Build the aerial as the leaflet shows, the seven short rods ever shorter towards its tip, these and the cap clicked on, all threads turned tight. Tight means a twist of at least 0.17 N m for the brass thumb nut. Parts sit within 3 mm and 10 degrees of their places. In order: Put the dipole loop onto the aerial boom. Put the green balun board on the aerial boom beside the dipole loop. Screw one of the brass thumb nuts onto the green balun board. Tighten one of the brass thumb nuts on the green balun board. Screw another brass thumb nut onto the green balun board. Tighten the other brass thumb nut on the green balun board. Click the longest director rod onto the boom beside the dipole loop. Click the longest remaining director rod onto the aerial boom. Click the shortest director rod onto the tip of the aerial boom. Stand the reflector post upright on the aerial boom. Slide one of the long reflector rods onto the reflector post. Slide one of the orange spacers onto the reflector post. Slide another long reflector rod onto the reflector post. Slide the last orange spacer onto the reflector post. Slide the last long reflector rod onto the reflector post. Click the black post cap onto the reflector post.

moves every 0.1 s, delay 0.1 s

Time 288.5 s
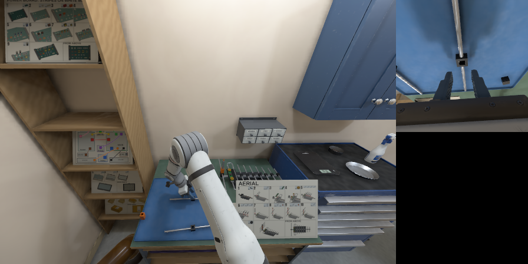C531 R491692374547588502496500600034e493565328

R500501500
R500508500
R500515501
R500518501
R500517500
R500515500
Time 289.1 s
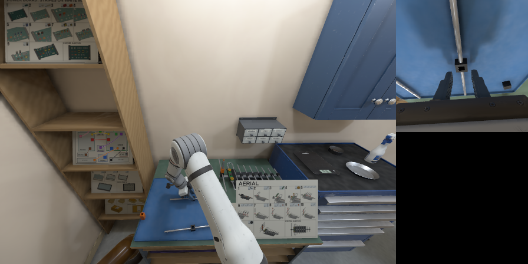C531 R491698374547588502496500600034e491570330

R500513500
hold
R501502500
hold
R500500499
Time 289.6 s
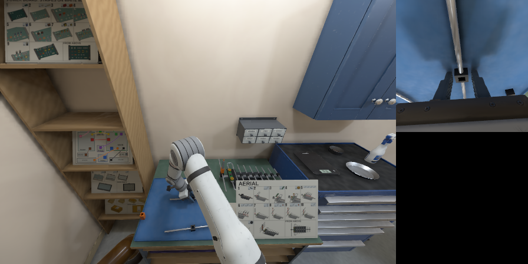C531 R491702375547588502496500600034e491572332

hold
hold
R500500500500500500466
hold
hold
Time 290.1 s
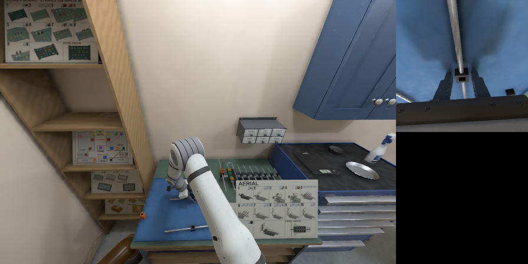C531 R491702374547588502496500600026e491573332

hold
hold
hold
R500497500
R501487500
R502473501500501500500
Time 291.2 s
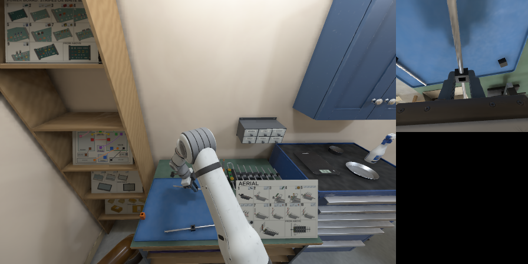C531 R498681380546589492517500599023e499562329

R537459529499534499500
R537460529500533499500
R536460530500533499500
R536460530500533500500
R536460530500534500500
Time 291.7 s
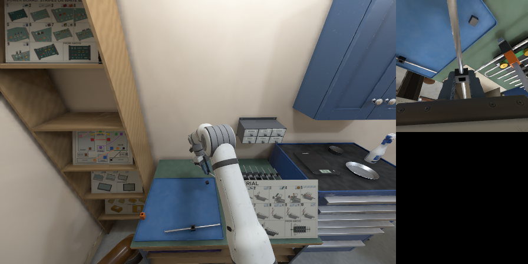C531 R518658396532588466573500568023e519563337

R537462530500534500500
R538466529500535499500
R541477526499535499500
R541489521499534500500
R530503513500524500500
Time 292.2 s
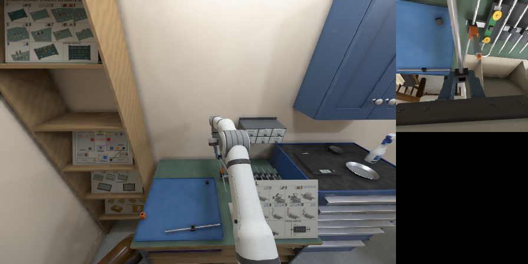C531 R535644409510588454598500520023e532572344

R515511506500512500500
R503510502500504499500
R501505501
hold
hold
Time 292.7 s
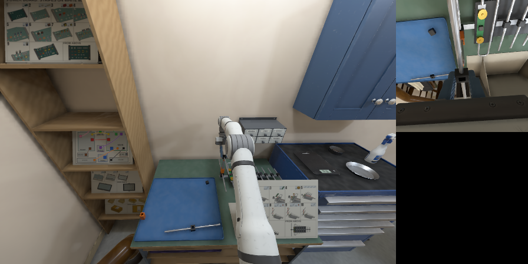C531 R541647412502588453600499503023e539579348

hold
R500505500
R501510500500500501500
R501513500
R501512500
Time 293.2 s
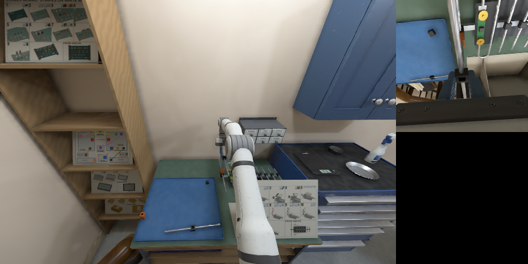C531 R542650412501588453600500503023e540580349

R500510500
R500508500
R500506500
R500505499
R500503499
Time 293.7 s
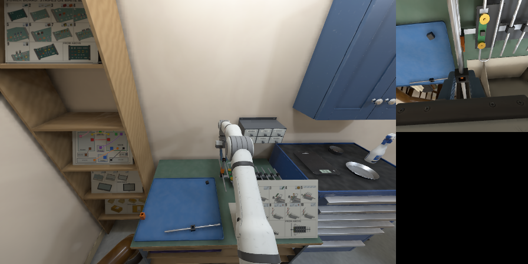C531 R542654412501588453600500503023e540581350

hold
R500500500
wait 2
R500510500
R500522500
R500530500
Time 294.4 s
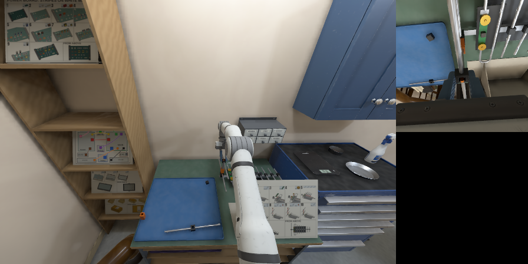C531 R542659412501588453600500503023e540583351

R500530500
R500527499
R500523499
R500514500
hold
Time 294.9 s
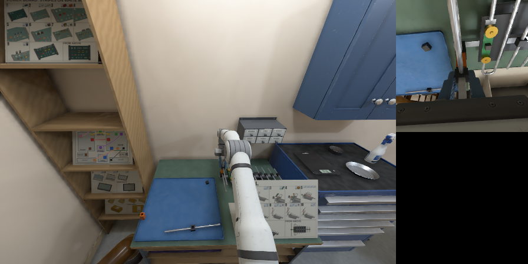C531 R542671412501588453600500503023e540589352

hold
hold
R500501500500500500510
R500501500500500500507
hold
hold
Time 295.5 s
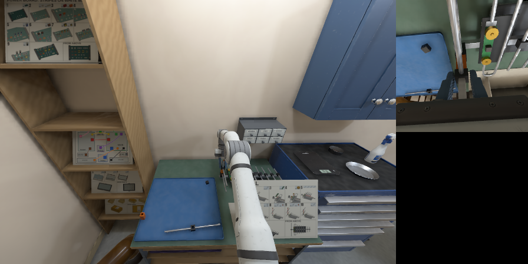C531 R542672412501588453600500503030e540589353

R500492503
R500481509
R500465515
R500452517
R496447512500498500500
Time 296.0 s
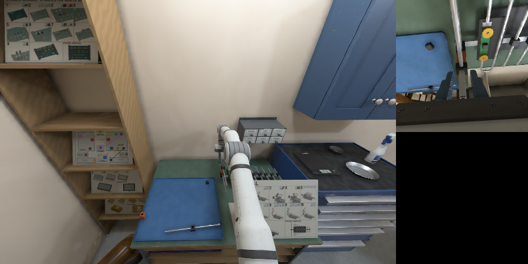C531 R541662416501588453600500503030e540591353

R489452501500496500500
R478468488500492500500
R465487477500487500500
R455503471500483500500
R449512469500481500500
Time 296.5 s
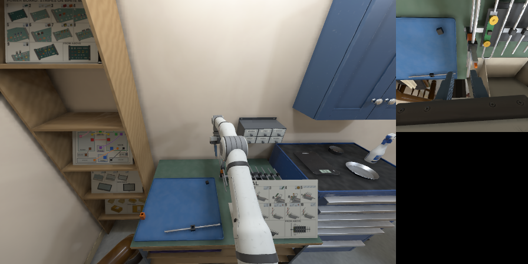C531 R531646413508588454599500517030e534581350

R448516468500480500500
R447517467500480500500
R447517467500480500500
R447518467500480500500
R448518467500480500500
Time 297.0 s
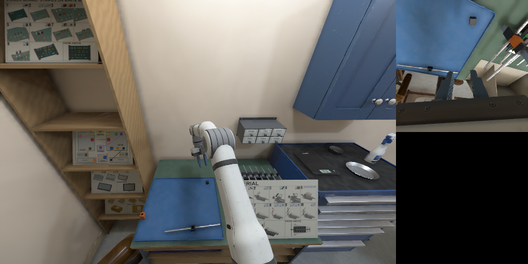C531 R502656394525588460585500553030e513566337

R447517468500480500500
R447517468500481500500
R447518468500481501500
R447518468500480501500
R447518468500480500500
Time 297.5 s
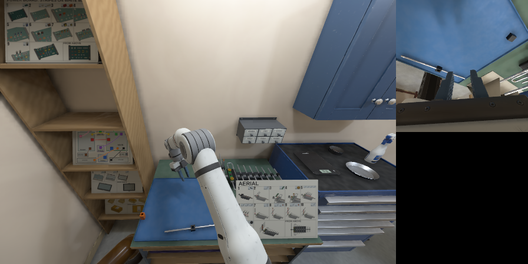C531 R479664379536588470565500576030e499564330

R446518468500480500500
R446518468500481500500
R446518469500481501500
R446518469500480501500
R446518469500480500500
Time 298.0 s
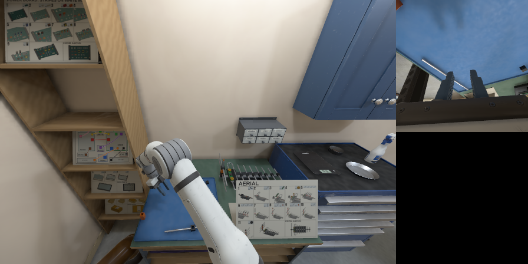C531 R449674362545588486531500595030e477569318

R446518468500480500500
R447518469500481500500
R449518470500481501500
R460519476499485501500
R476519486499491501500
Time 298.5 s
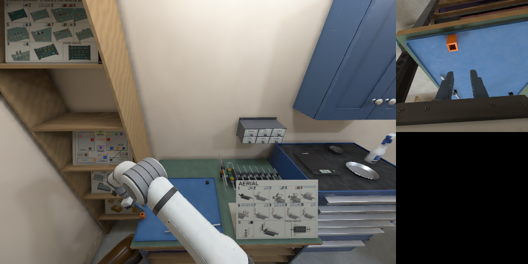C531 R423683346547588501499500600030e461579306

R491515495500497500500
hold
R500502499
hold
hold
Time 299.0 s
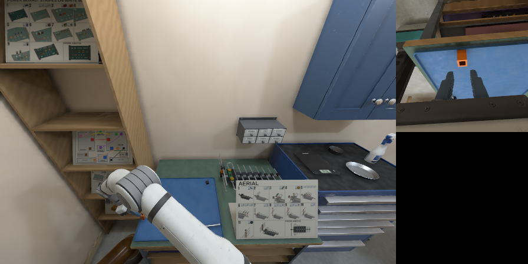C531 R421687345547588502496500600030e458582306

R500510501
R500520502
R500524501
R500520501
R500511500
